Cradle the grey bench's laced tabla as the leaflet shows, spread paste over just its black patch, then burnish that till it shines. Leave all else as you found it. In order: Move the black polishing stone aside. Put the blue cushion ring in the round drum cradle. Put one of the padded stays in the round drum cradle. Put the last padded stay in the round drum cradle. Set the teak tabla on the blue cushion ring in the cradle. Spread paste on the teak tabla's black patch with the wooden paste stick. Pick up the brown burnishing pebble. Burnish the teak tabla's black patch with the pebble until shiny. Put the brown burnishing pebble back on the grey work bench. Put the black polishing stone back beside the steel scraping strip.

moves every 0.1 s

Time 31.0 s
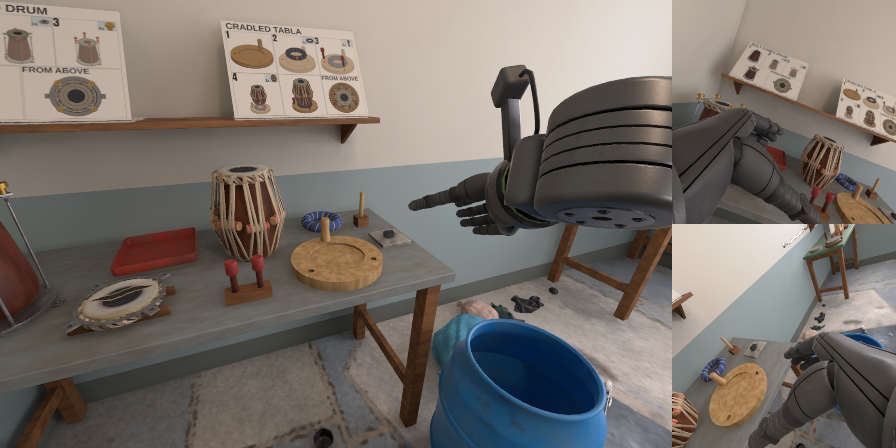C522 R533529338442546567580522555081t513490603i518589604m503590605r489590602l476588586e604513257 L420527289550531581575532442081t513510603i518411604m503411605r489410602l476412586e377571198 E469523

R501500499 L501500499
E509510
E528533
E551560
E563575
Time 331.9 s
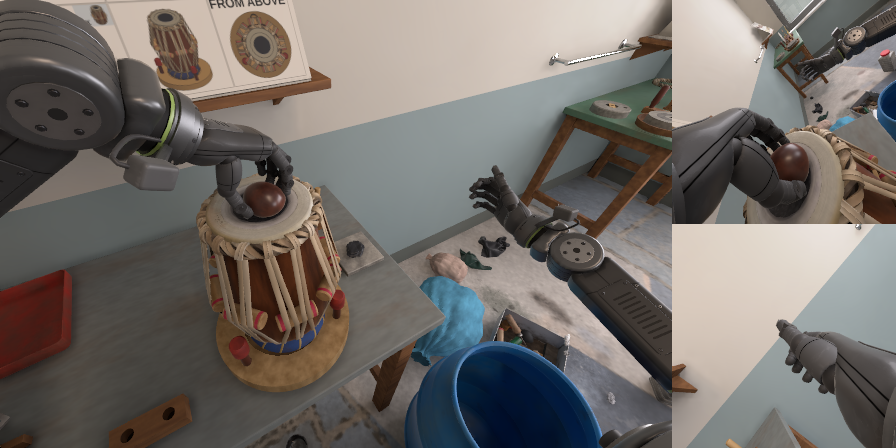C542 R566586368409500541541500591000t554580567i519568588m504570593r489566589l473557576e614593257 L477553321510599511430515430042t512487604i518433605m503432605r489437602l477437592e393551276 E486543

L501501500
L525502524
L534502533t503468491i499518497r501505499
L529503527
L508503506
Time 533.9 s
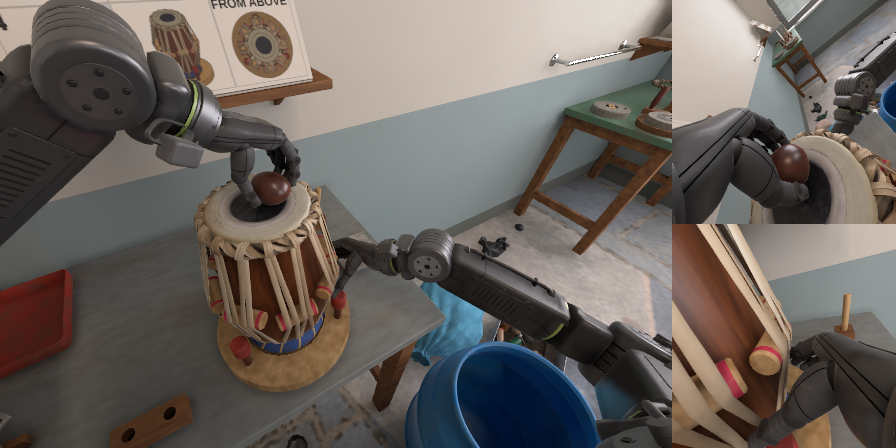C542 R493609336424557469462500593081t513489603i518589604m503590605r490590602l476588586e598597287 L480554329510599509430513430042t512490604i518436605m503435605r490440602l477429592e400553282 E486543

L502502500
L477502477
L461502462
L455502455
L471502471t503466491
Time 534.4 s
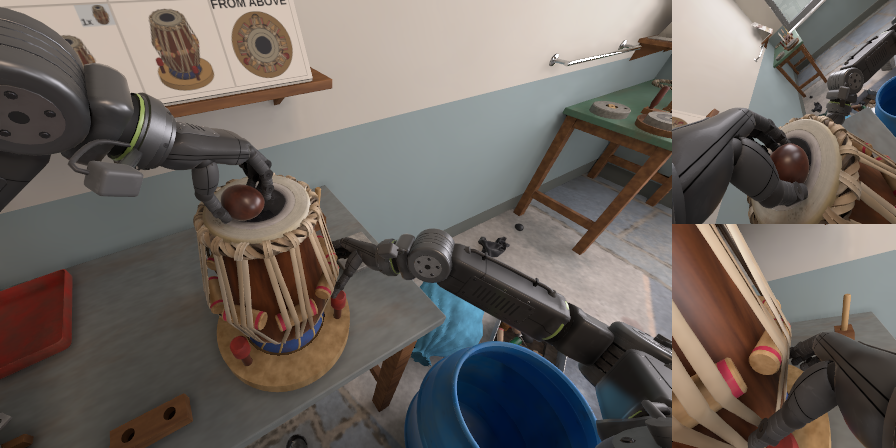C542 R494609336424557469462500593081t513489603i518589604m503590605r490590602l476588586e598597288 L469554319510599511430515430042t512489604i518436605m503434605r490440602l477429592e392555276 E486543

L503502502
L531502530
L547502545
L540502537
L519502516
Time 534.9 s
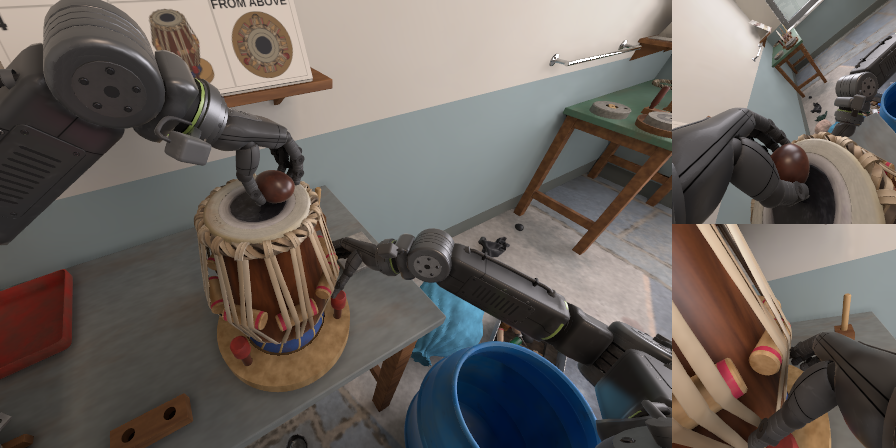C542 R493609336424557469462500593081t513489603i518589604m503590605r490590602l476588586e598597287 L480554329510599509430513430042t513490604i518436605m503435605r490440602l477429592e401553283 E486543

L495502494
L477502477
L474502474
L481502481
L491502491
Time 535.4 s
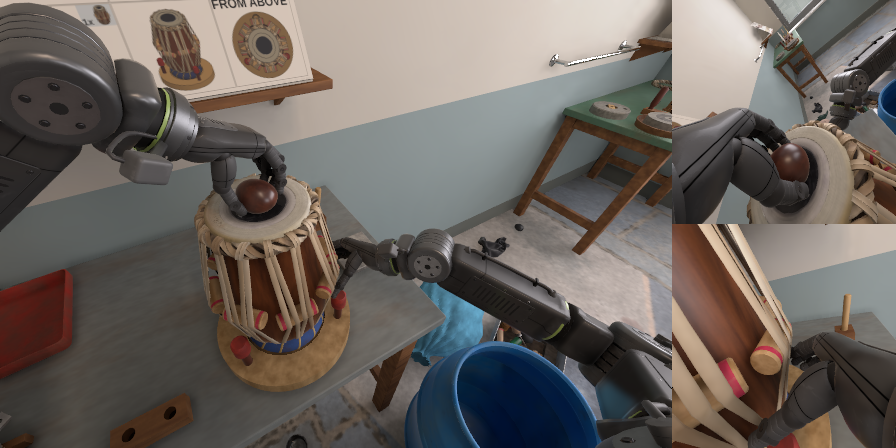C542 R494609336424557469462500593081t513489603i518589604m503590605r490590602l476588586e598597288 L474554324510599511430515430042t513489605i518435605m503434605r490440602l477429592e396555279 E486543

hold
hold
hold
L499501499e497493498
L499500499t501474494i499514497m500509498r500503499e497491497
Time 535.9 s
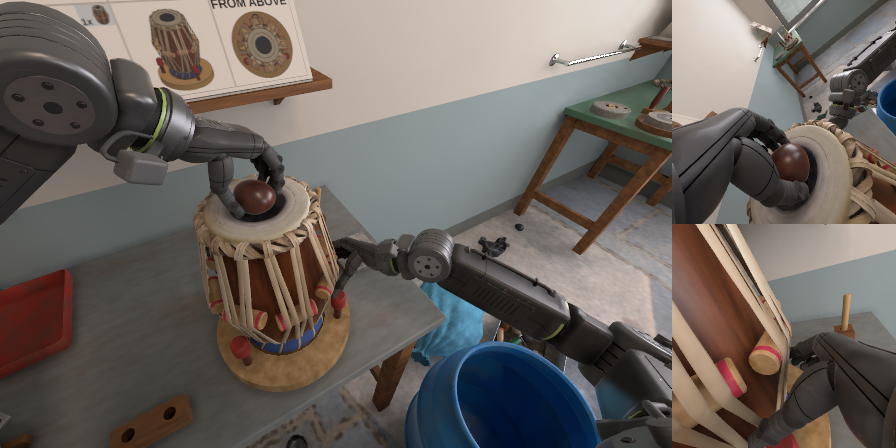C542 R493609336424557469462500593081t513489603i518589604m503590605r490590602l476588586e598597287 L474553323510599510430514430042t513489605i518435605m503434605r490440602l477429592e395554278 E486543

Lt500491499i499505499m500503499r500501500e497492497
Lt500501500i500499500m500499500r500499500
Li500499500m500499500r500499500l500499500
Lt500502500i500499500m500498500r500498500l500497500
Lt500502500i500498500m500498500r500497500l500497500
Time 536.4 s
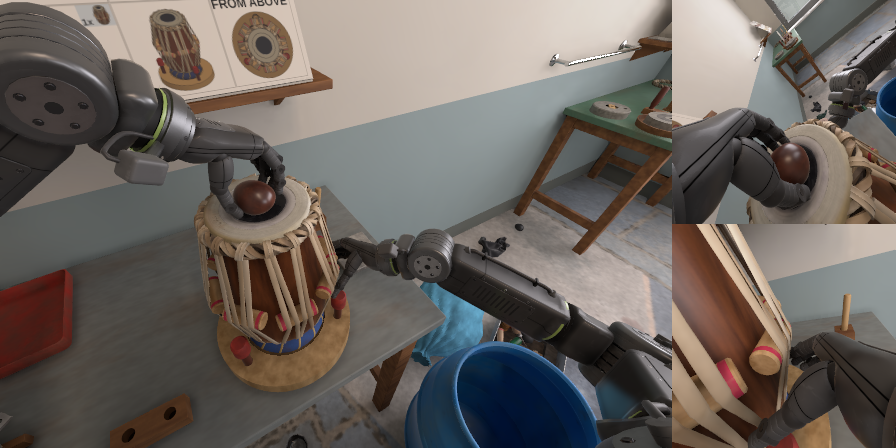C542 R494609336424557469462500593081t513489603i518589604m503590605r490590602l476588586e598597287 L474554323510599510430514430047t513492605i518433605m503432605r490438602l477428592e394552277 E486543

Lt500506499i500495500m500494500r500492500l500495498
Lt499505500i500492500r500489500l500494498
Lt499503500i499495500m500497500l500496498
Lt499500500i499498500l500497499
Lt500498500l500501500
Li500501500l500503501
hold
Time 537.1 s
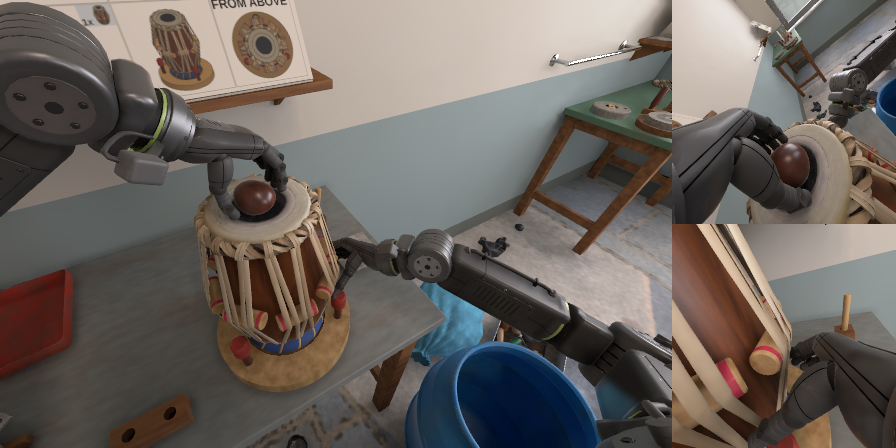C542 R494609336424557469462500593081t513489603i518589604m503590605r490590602l476588586e598597287 L474554323510599510430514430056t513495604i517426605m503427605r490427602l477423591e394552277 E486543

hold
L500497498
L500496498e497492497
L500496498e498493498
hold
hold
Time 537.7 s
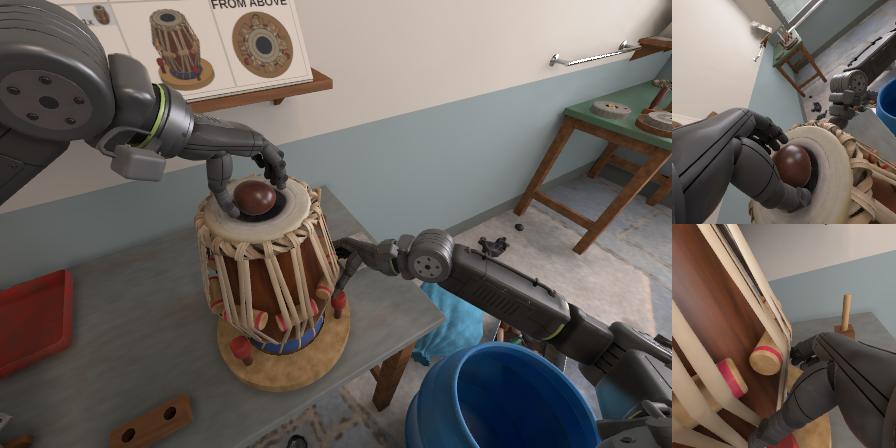C542 R494609336424557469462500593081t513489603i518589604m503590605r490590602l476588586e598597287 L474553323510599510430514430055t513495604i518427605m503427605r490427602l477425591e394550277 E486543

Lt500497500i500503500m501503500r500503500l500504500
Lt500494500i500505500m501505500r500505500l500506500
Li500505500m500505500r500505500
Lt500495500i500505500m500505500r500505500l500505500
Lt500501500i500505500m500505500r500505500l500506500
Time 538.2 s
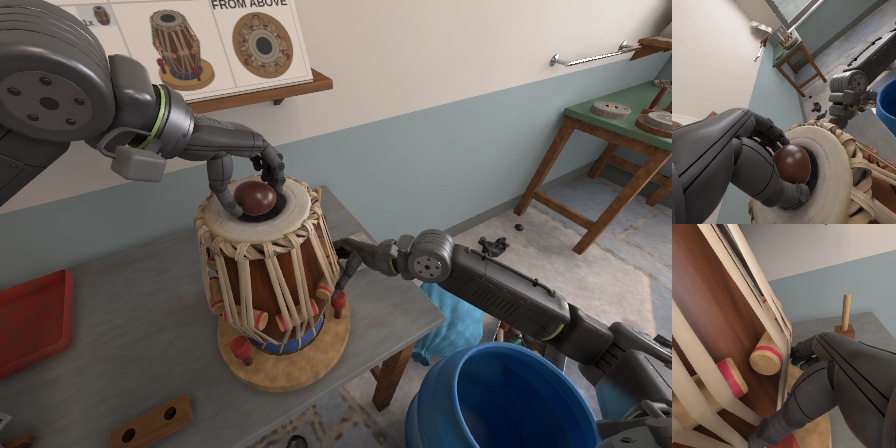C542 R494610336424557469462500593081t513489603i518589604m503590605r490590602l476588586e598597287 L474553323510599510430514430046t513491604i518432605m503432606r490433602l477432591e394550277 E486543

Lt500501500i500505500m500501500r500505500l500506500
Lt500494500i500502500m500502500r500505500l500503500
Lt501479497i500507499m500504499r500503500
Lt502467493i500513498m500508498
Lt503466491i499516497m500509498
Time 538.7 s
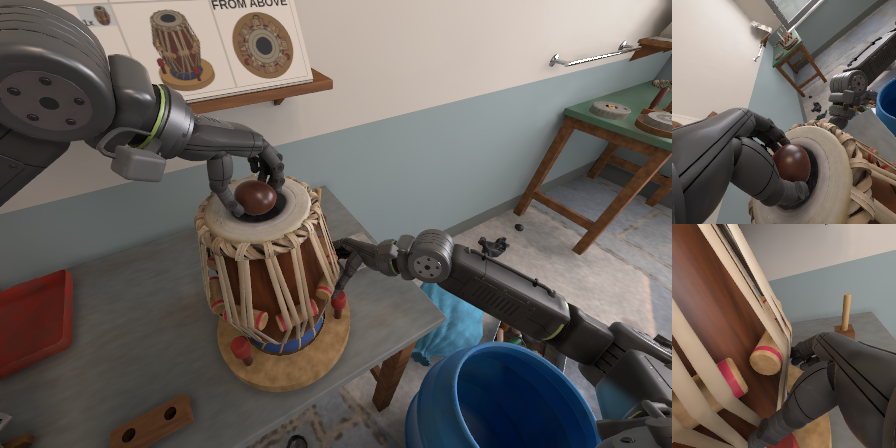C542 R494610336424557469462500593081t513489603i518589604m503590605r490590602l476588586e598597287 L474553323510599510430514430042t513488604i518434605m503432606r490438602l477436592e394550277 E486543

Lt502467490i499519496m500512497r500502500l500501500
Li499520496m501513497r500505499l500503500
Lt501471492i500518496m501512497
Lt501477495i500515498m501510498r500504499
hold
Lr500502500
hold
L500501499
L500502498500499500500
hold
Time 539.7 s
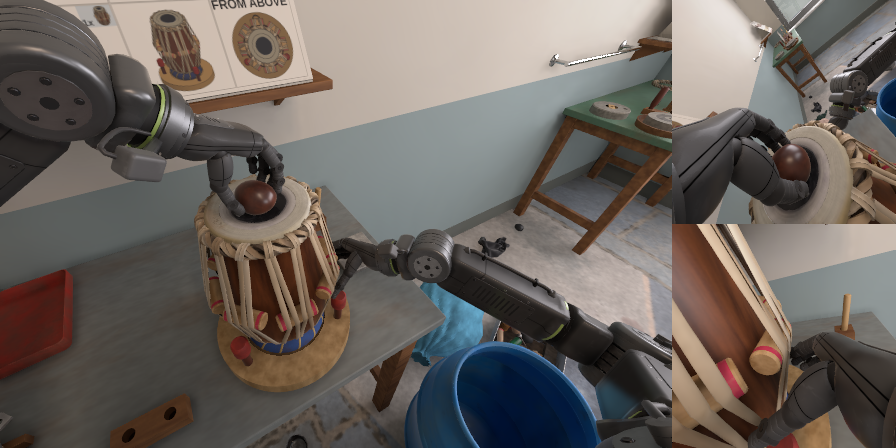C542 R494610336424557469462500593081t513489603i518589604m503590605r490590602l476588586e598597287 L474553323510599510430514430042t513488605i518434606m503433606r489439602l477439592e394550277 E486543

L502503501t501473493i499516497m500511498r501503499
L516502516t501470491i499518496m500512497r501504499
L528502528t501466490i499519496
L522503522r500503500
L503503503
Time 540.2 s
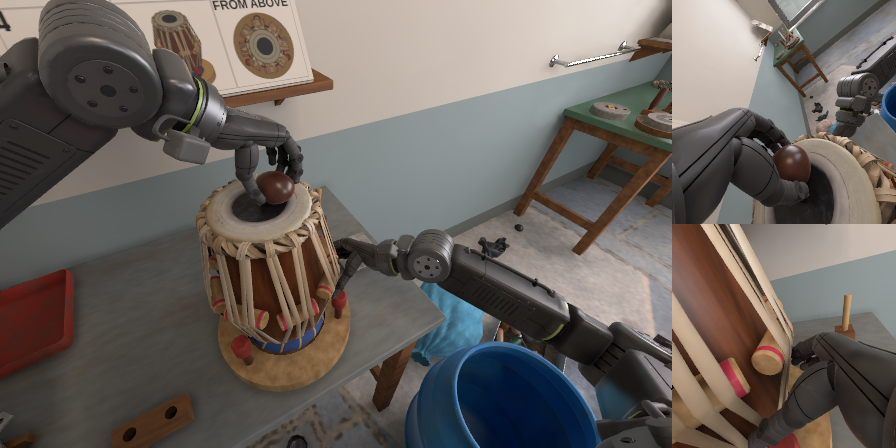C542 R494610336424557469462500593081t513489603i518590604m503590605r490590602l476588586e598598288 L480553330510599509430513430042t513489605i518435605m503434605r490440602l477439592e400550283 E486543

L478502478
L462502463
L460502460
L469502469
L497502496
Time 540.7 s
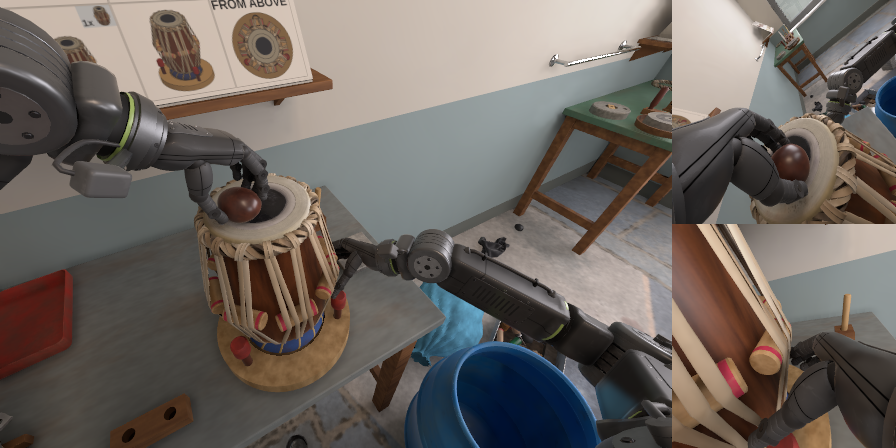C542 R494609336424557469462500593081t513489603i518589604m503590605r490590602l476588586e598597288 L469553318510599511431515430042t513487605i518434606m503433605r489439602l477439592e389552272 E486543

L523502523
L543502542
L546503544
L524503522
L496502494
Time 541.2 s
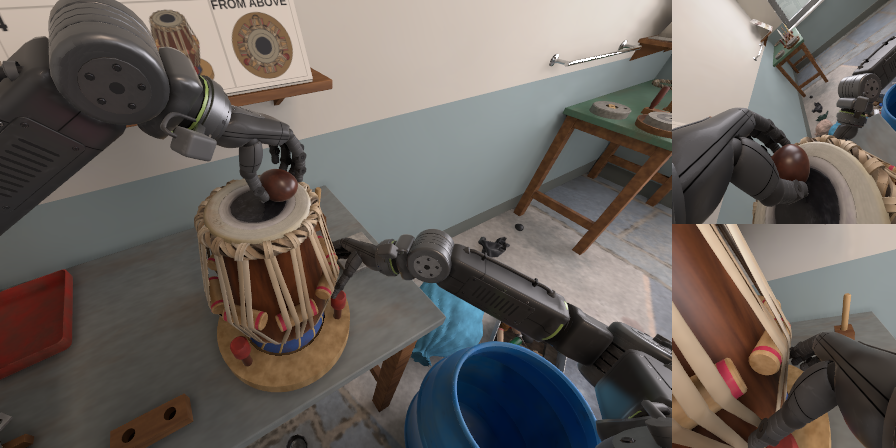C542 R493610336424557469462500593081t513489603i518589604m503590605r490590602l476588586e598597287 L481553330510599509430513430042t513488605i518434606m503433605r489439602l477439592e401550283 E486543

L470502470501500500500
L457502459
L462502463
L476502477
L504502503
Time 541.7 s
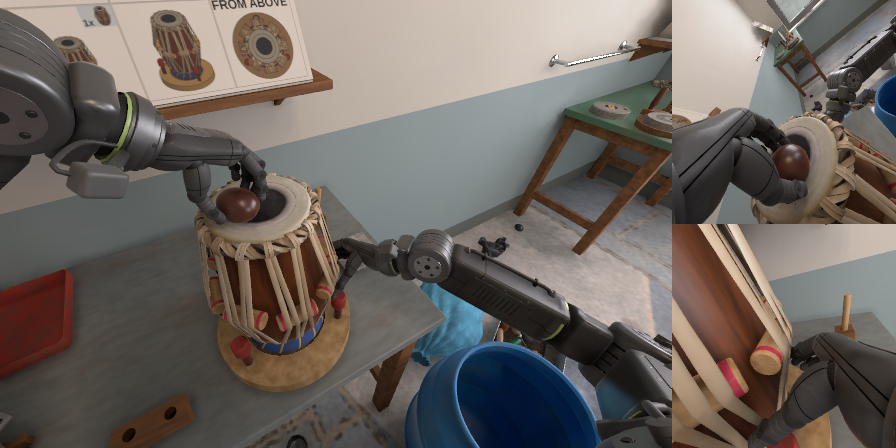C542 R494609336424557469462500593081t513489603i518589604m503590605r490590602l476588586e598597288 L469553318510599511430515430042t513487605i518434606m503432605r489439602l477439592e390552273 E486543

L527502526
L544503542
L545503544
L521503519
L490502489
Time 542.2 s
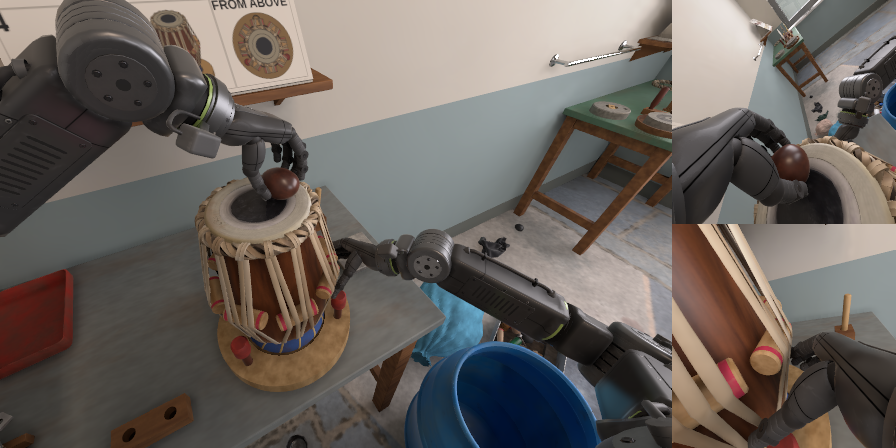C542 R493610336424557469462500593081t513489603i518589604m503590605r490590602l476588586e598598287 L481553331509599509430513430042t513488605i518434606m503433605r489439602l477439592e402550284 E486543

L464502464
L454502455t502467490i499520495m501513497r501505499
L464502465
L483502483
L510502509
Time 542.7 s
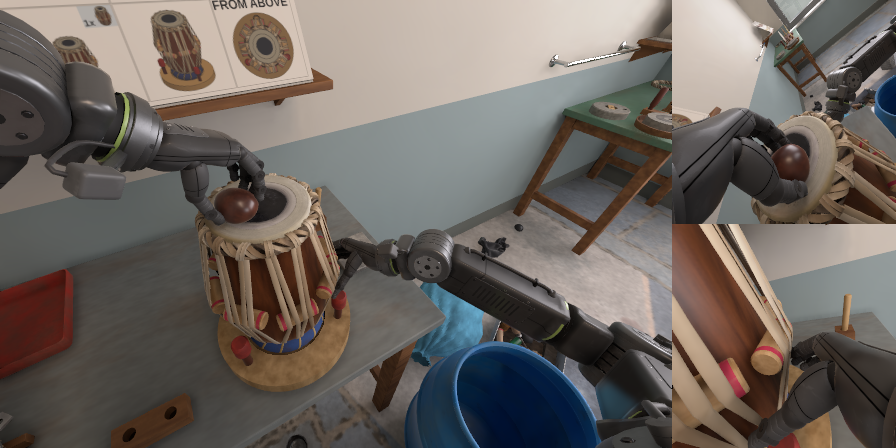C542 R494609336424557469462500593081t513489603i518589604m503590605r490590602l476588586e599597288 L469553319510599511430515430042t513487605i518434605m503433605r489439602l477439592e390553273 E486543

L531502530
L544502542
L543503541
L516503515
L485502484
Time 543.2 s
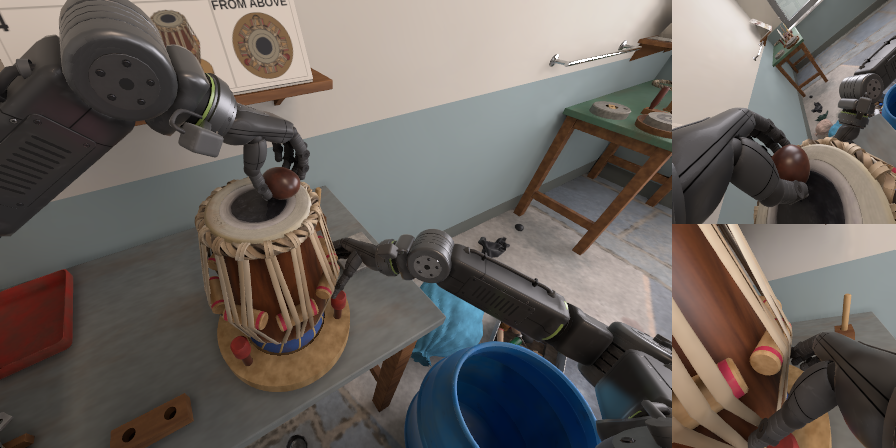C542 R493610336424557469462500593081t513489603i518589604m503590605r490590602l476588586e598598287 L481553331509599509430513430042t513488605i517435605m503434605r489440602l477439592e402551284 E486543

L460502461
L452502453
L466502467
L488502488
L515502514
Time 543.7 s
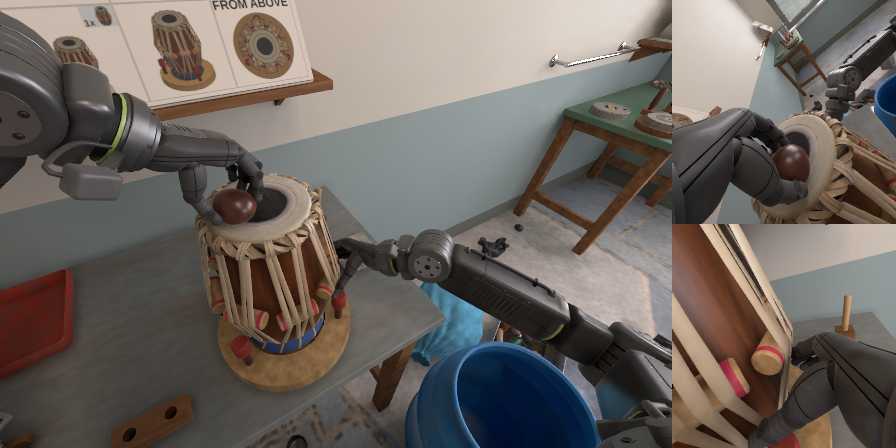C542 R494609336424557469462500593081t513489603i518589604m503590605r490590602l476588586e599598288 L469553319510599511430515430042t513488605i518435605m503433605r489439602l477439592e390554273 E486543

L534502533
L543503541
L539503537
L512503510
L482502481i499518496m501511498
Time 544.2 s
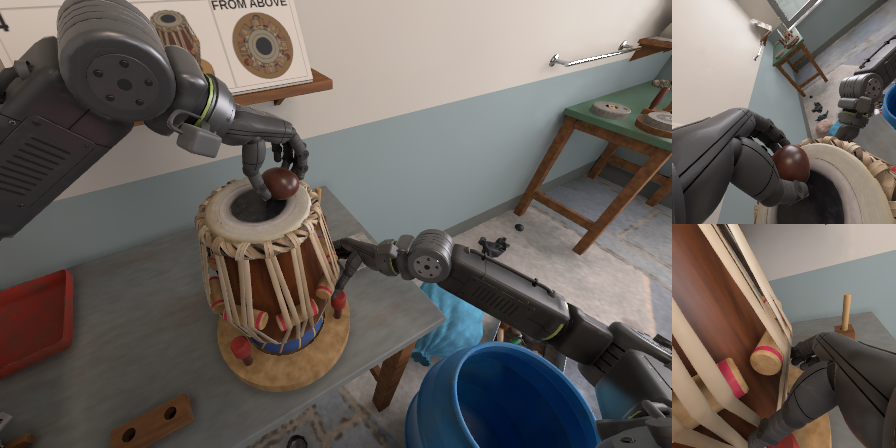C542 R493610336424557469462500593081t513489603i518589604m503590605r490590602l476588586e598598287 L481553331509599509430513430042t513488605i517435605m503434605r489440602l477439592e402552284 E486543

L459502460
L452502454
L469502469
L493502492
L520502519
